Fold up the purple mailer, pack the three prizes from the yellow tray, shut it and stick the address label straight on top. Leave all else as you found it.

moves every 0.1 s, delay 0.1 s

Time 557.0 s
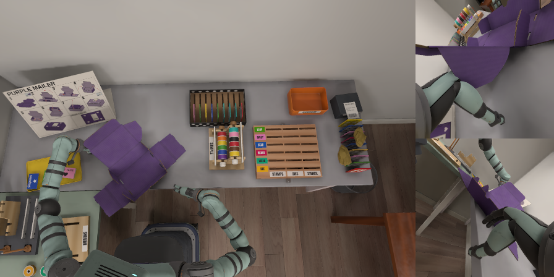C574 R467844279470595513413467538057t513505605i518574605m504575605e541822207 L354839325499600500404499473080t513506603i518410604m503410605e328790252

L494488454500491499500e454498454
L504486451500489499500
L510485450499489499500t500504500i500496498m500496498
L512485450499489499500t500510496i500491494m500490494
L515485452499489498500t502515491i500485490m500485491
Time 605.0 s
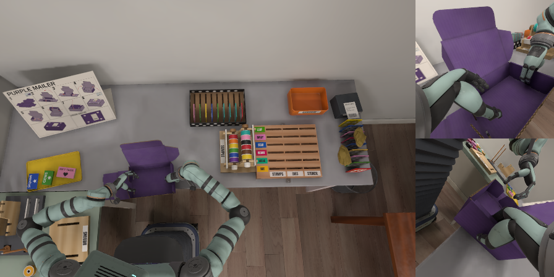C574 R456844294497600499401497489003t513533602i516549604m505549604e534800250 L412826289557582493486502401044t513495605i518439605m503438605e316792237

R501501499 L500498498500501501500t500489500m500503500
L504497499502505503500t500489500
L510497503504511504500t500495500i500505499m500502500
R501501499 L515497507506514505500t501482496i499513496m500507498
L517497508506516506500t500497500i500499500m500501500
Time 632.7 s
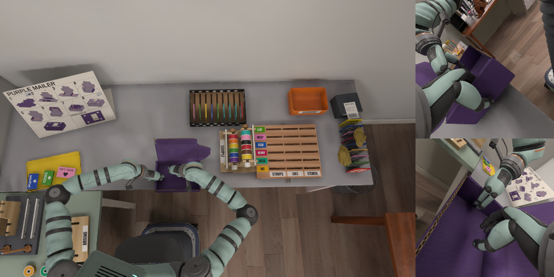C574 R465839300500600499409500542026t513520604i518559605m503559605e542792247 L436839295500600500400500506010t513472603i516449605m504450604e350773269

R514529496500515500500
R507523497500509500500 Lt500502501m500504501
R500515499 L497499500m500504500
R487507504501501500500 L487499504m500505500
R475506508 L475500509t501494499i500504499m500502499
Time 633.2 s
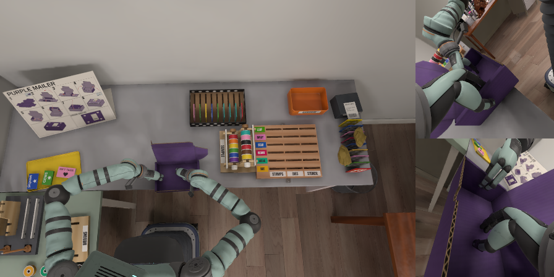C574 R466847300499600500415499552026t512519604i517558605m503558605e542797244 L434838296500600500400500506013t512475604i518446605m504452606e349773268

R469506511m500501500 L469501512t502481493i499512496m500507496
R468506511t500501500 L469501512t504470486i499520492m500511493
R469506511500500500500 L470500512t504471485i499519492m501512493
R470505510t501502500i501501500 L471499511i499517492m501513493e486498494
R470505510t501503500 L471499511500501501500t503472485
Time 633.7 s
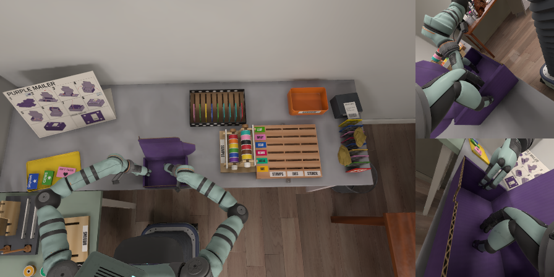C574 R449847307500600499415500553027t512518604i517558605m504558605e529801253 L417839302501600500400501506003t513469603i515452604m504453605e339774264

R470505510i501502500 L470499511i502517492
R470505510 L470499511
R472505509t500503501m500501501 L473499510t504478490i503514494m503511495
R482505504i500501501 L483499506t501492498i501505499m501503499
Rt500504501 Lt500501500i498500500m500499500
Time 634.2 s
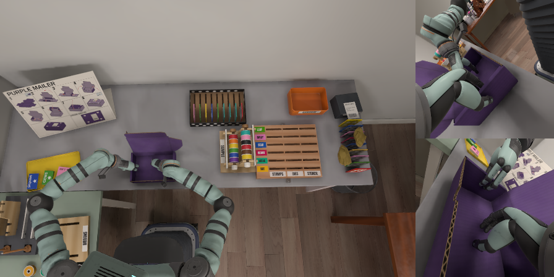C574 R435847312500600499415500553027t513519605i518559605m503559605e516801260 L403839308500600500400500507004t512469603i516452604m500454605e333774261

Ri499499500m500501500 Li497499500
Rt501503500m500501500 Lt500501499i498498499m500498499
R500506500 Lt500501499i499498499m500498499
Rt501502499m500499500 Lt500505500i499493500m499492500
Rm500499500 Lt501508501i501491502m501490501
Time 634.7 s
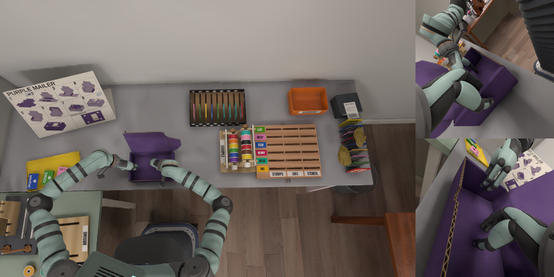C574 R435847312500600499415500553027t513520605i517558605m503559605e515801260 L403839307500600500400500507011t511473603i513449603m500450604e333774261

L500499500i502492502
R500499500500500500500 Li503497501
Li503499500m502498500
hold
Rt500499500 Li502500500m502500500
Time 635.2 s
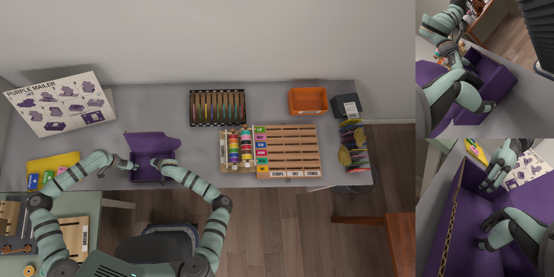C574 R434847312500600499415501553024t513522604i517558605m503558605e515801260 L403839308500600500400500507026t512480604i517442605m502441605e333774261

Ri501501500 Li501500500
R501500498 Lt501496500i501504500m501505500
R502503497 L500499498
R502505497501500500500t499498500 L500499498501500500500t500500501i500499500m500499500
Ri499500500
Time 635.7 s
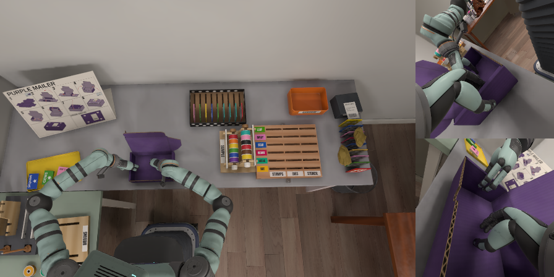C574 R435847312500600500415499553025t513522604i518559605m503559605e516802260 L403839307500600500400500507020t513477604i518445605m504445605e333774260

R502502498 Lt500503500
R503496498
R506483497t500497501m500501500
R509466494
R511457491t501500500 L500491498
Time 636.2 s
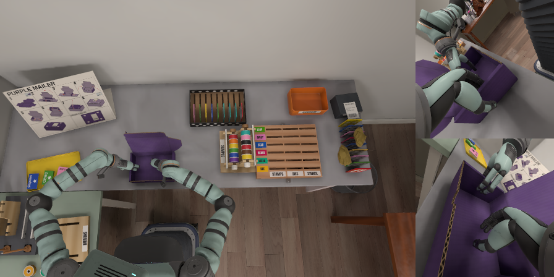C574 R438838310500600501415500553028t512519605i517559605m503559605e520798260 L403838308500600500400500507026t513480604i518441605m503441605e332774260

R512454490 L500481497
R509464492m500499500 L501474498
R504483496 L501472499
R501495499 L500478499
L500489500
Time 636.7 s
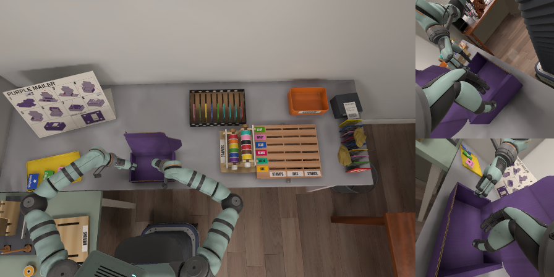C574 R441826308500600500415500553026t513520604i517559605m503558605e525790261 L403827307500600501400500507026t513480604i518441605m503441605e331768260

hold
hold
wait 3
L499499498
hold
hold
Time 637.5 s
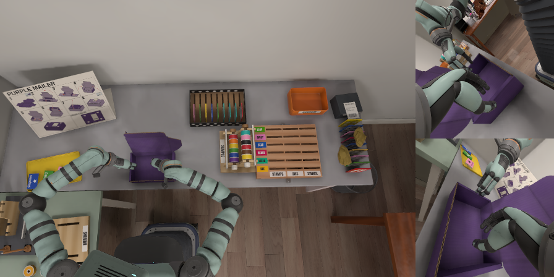C574 R441826308500600500415500553026t513520604i517559605m503558605e525790261 L402827307500600500400500507026t513480604i518441605m503441605e330768260

hold
Le502506501
Le501519498
Le502530496
Le504533495
Le506533495
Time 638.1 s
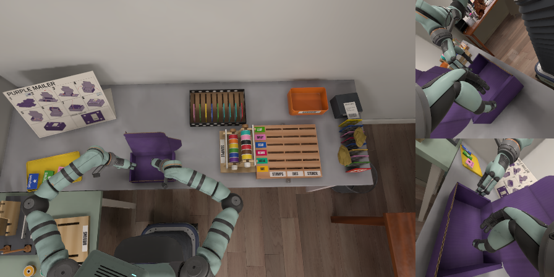C574 R441826308500600500415500553026t513520604i517559605m503558605e525790261 L403827307500600500400500507026t513480604i518441605m503441605e330778258

L501499498e509534495
Le512534495
Le512527496
L500499499
hold
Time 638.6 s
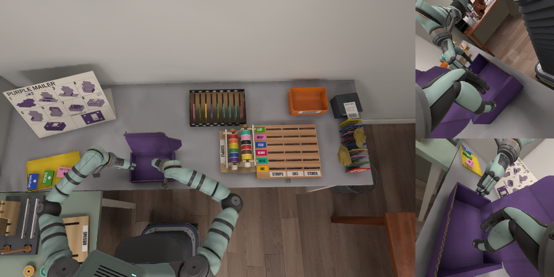C574 R441826308500600500415500553026t513520604i517559605m503558605e525790261 L403827307500600500400500507026t513480604i518441605m503441605e334792255

hold
R512497496499494498500 L484497498500492500500t500501500i500498500m500499500
R525496492498488496500 L468495497500484500500t500507500i500493500m500493500
R528496490498487495500 L463494495500482500500t500513500i500488500m500488500
R528496490498487495500 L463494495500482500500t500517500i500484500m500483500
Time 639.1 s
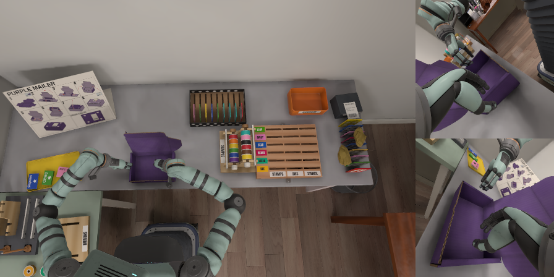C574 R448825306504600499410504543026t513520604i517559605m503558605e531787259 L393826307500600500400500491033t513483604i518437605m503438606e325791248

R529496491498486495500 L464495494500482500500t500517500i500484500m500484500
R529497491498486495500 L464497491499482500500e476497473
R529497491498487495500 L465498488499482500500
R526496491498488495500 L466498486500482500500
R516497494499492497500 L465498485500482500500
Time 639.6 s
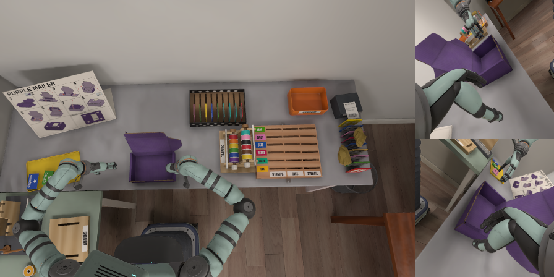C574 R465824301514599498402515516026t513520604i517559605m503558605e539782255 L371824301500600500411500454070t512502604i518420605m503420606e310787232

L465499485500482500500
L465499486500482501500
L466499486499482501500
L466499485499482500500
L466499485500483500500
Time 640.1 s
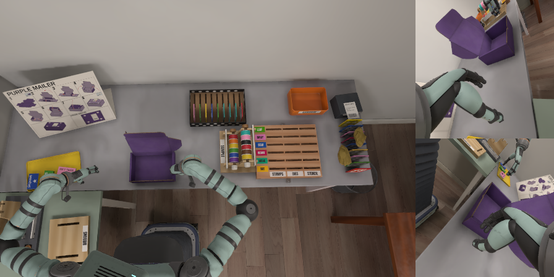C574 R466824300515599498402515513026t513520604i517559605m503558605e539782255 L354824294500600500430500429070t512503604i518420605m503420606e300777213

L465499485500482500500
L465498485500482500500
L466498486500482501500e496473478
Re499500501 L466499486500482501500e498472480
L465499485500482500500e501468482
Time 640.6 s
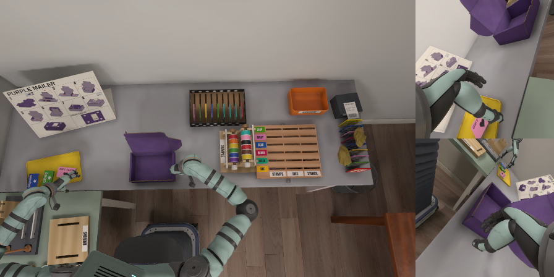C574 R466824300515599498402515513026t513520604i517559605m503558605e539782255 L334824287500600500459500409070t512502604i518420605m503420606e297761199

L466498484499482500500e502474483
L467499484499482501500
L468499485500483501500
L480498490500490501500
L493499496
